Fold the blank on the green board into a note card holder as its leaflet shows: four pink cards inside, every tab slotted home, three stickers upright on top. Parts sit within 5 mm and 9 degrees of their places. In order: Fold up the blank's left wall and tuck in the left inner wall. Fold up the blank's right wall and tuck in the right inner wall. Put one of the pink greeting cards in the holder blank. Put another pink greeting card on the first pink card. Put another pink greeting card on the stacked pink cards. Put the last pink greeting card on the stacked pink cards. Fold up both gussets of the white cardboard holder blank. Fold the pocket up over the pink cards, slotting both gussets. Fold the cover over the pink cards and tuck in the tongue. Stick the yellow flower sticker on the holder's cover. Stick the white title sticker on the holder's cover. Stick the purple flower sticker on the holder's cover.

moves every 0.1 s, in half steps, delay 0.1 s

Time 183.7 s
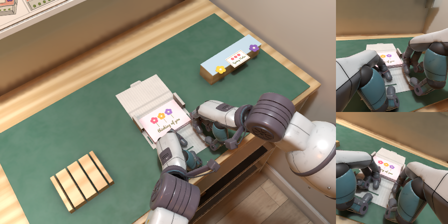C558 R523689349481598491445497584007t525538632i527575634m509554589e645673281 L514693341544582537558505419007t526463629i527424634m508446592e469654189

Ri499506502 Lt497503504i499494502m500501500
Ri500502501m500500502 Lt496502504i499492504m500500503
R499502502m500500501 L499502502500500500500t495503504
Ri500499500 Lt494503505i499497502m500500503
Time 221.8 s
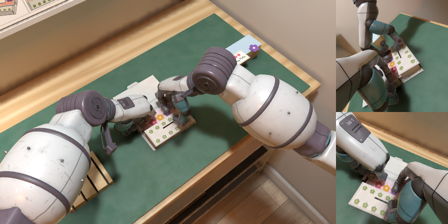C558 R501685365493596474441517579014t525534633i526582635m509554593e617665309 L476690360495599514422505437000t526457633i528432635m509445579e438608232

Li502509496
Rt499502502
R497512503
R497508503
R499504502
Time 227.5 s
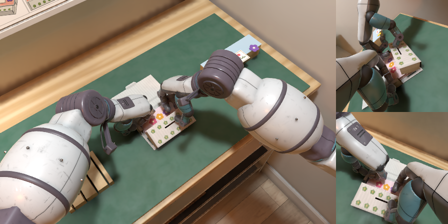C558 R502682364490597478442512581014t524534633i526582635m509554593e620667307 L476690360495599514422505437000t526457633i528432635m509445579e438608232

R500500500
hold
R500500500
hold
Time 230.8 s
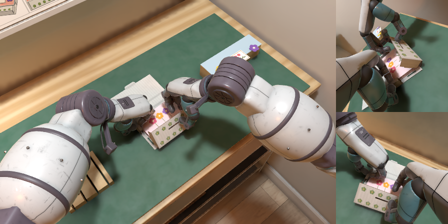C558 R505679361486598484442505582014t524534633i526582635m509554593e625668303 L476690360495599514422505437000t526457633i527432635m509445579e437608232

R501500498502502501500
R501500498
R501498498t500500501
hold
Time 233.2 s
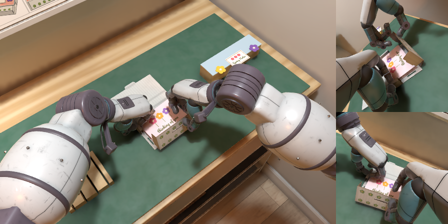C558 R507677358482598490444499583013t524534634i526582635m509554593e629670300 L476690360495599514422505437000t525457633i527432635m509445579e437608232

R501500498
R501500498501500503500i500501500
R501500498
hold
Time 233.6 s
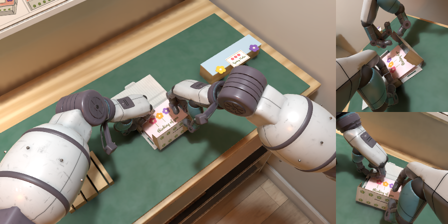C558 R508677358481598491444497583014t524534634i526582635m509554593e630670299 L476690360495599514422505437000t525457633i527432635m509445579e437608232

R500500500502500501500
R501500498
R501500498502502501500
R501500498 Lt500487493
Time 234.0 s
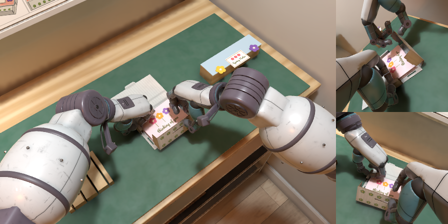C558 R508676357480598492444496583014t524534634i526583635m509554593e631670298 L476690360495599514422505437000t525457633i527432635m509445579e437608232

R501500498
R503500499502500501500
R503500499
R501500498502500501500
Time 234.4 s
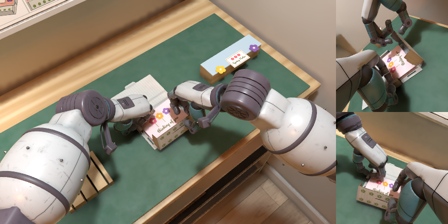C558 R508676357480598493445495583014t524534634i526583635m509554593e632670297 L476690360495599514422505437000t525457633i527432635m509445579e437608232

R501498498
Rt500499500
R501500498502500501500
hold
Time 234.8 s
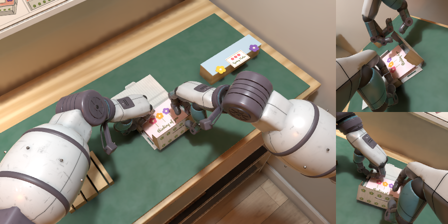C558 R509675356479598494445493583014t524534634i526583635m509554593e632670296 L476690360495599514422505437000t525457633i527432635m509445579e437608232

R501500498
R501500498501502503500
R501500498
R501500498502500501500
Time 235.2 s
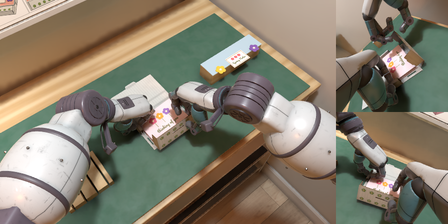C558 R509675356478597495445492583015t524534634i526583635m509554593e633671295 L476690360495599514422505437000t525457633i527432635m509445579e437608232

R500498500
R503500499502500501500
R503500499
R501500498
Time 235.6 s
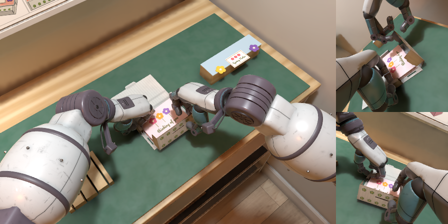C558 R510675355477597496445490583015t524534634i526583635m509554593e634671295 L476690360495599514422505437000t525457633i527432635m509445579e437608232

R501500498502500501500
R501500498
R501500498502500501500
R501500498
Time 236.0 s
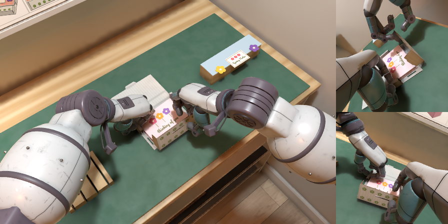C558 R510675355477597498446489583015t524534634i526583635m509554593e635671294 L476690360495599514422505437000t525457633i527432635m509445579e437608232

R501502498502502501500
R501500498
R501500498
R501500498502500501500
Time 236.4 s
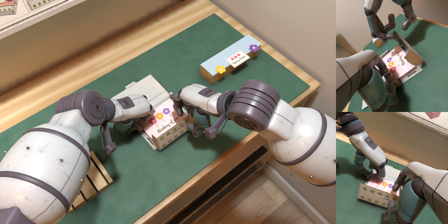C558 R510674354476597499446488584015t524534634i526583635m509554593e635671293 L476690360495599514422505437000t525457633i527432635m509445579e437608232

R503500499
hold
hold
hold
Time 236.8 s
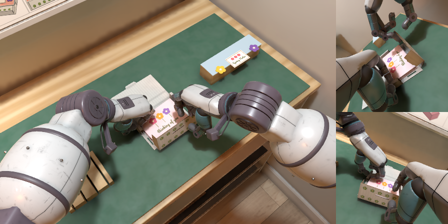C558 R511674354476597500447487583015t524534634i526583635m509554593e636671292 L476690360495599514422505437000t525457633i527432635m509445579e437608232

hold
hold
R497498501
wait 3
R500502500501500503500
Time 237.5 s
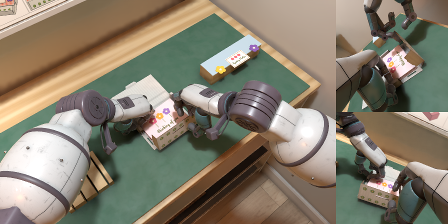C558 R511674354476597500447487583015t524534634i526583635m509554593e636671292 L476690360495599514422505437000t525457633i527432635m509445579e437608232

R501502498i500501500
R503500499
R503500499502500501500
R501502498
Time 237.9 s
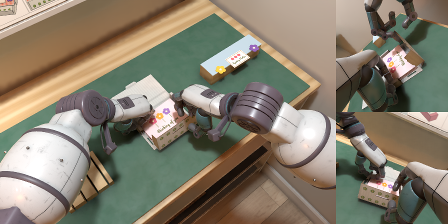C558 R511673353474597501447485583015t524534634i526583635m509554593e637672291 L476690360495599514422505437000t525457633i527432635m509445579e437608232

R501502498
R501500498502502501500
R501502498
R501502498502500501500
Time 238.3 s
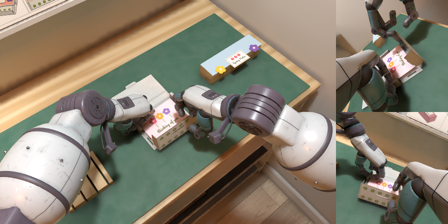C558 R511673353474597502447484584015t524533634i526583636m509554593e638672290 L476690360495599514422505437000t525457633i527432635m509445579e437608232

R501500498
R501500498
R501500498502500501500t500499500
R501500498
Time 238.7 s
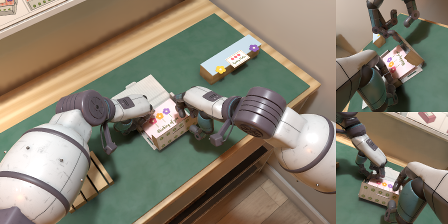C558 R512673352473596503447483583015t524533634i526583636m509554593e638672289 L476690360495599514422505437000t525457633i527432635m509445579e437608232

R503500499502502501500
R503500499
R501502498502500501500
R501502498
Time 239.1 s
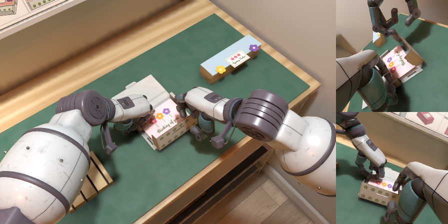C558 R512673352473596505448481583016t524533634i526584636m509554593e639672288 L476690360495599514422505437000t525457633i527432635m509445579e437608232

R501502498
R501502498501500503500
R501502498
R503502499502500501500
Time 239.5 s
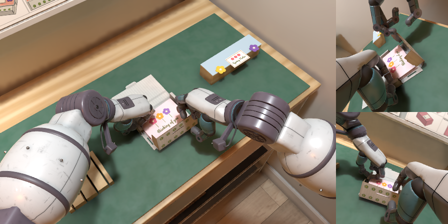C558 R512673351472596505448480583016t524533634i526584636m509554593e640672287 L476690360495599514422505437000t525457633i527432635m509445579e437608232

R501500498e506500501
R501500498502502501500e506500501
R501500498e505500498
R501500498e504500495
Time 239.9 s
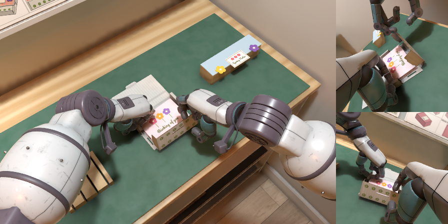C558 R513673351471595507449479583016t524533634i526584636m509554593e642672287 L476690360495599514422505437000t525457633i527432635m509445579e437608232

R501500498502500501500e505500493
R501502498e505502493
R502502496
R501500498502500501500
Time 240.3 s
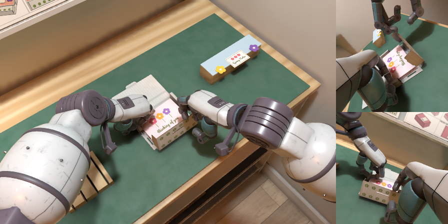C558 R513673350471595508449478583016t524533634i526584636m509554593e642672286 L476690360495599514422506437000t525457633i527432635m509445579e437608232

R501500498
R501502498501500503500
R501502498i499501500
R503502499502500501500
